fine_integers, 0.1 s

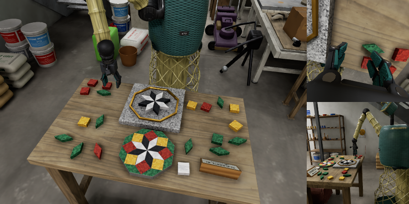R 481 -457 86, -1 1 -100, -26 -97 0, 68. Base. Camera 1458 -282 852, -72 5 -69, 6 100 1
48065,-45720,8561,-31097,4094,94,6789,0,0,0

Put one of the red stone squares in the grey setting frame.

44888,-50174,8219,-31184,4126,157,6790,-3,0,-3
